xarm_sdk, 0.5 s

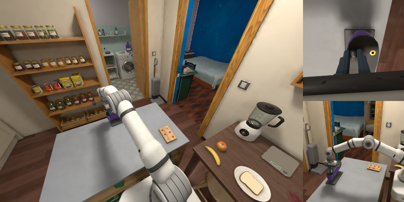R 757 148 151, 0 0 -100, 99 15 0, 15. Base. Camera 1 111 791, 71 -36 -61, -45 -89 0
arm.set_servo_cartesian([756.5, 147.6, 151.2, -179.8, -0.2, 98.4])
arm.set_gripper_position(114)
base.move(0.0, 0.0, 0.0)

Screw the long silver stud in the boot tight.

arm.set_servo_cartesian([756.6, 147.7, 150.8, -179.8, 0.5, 29.5])
arm.set_gripper_position(0)
base.move(0.1, 0.0, 0.0)
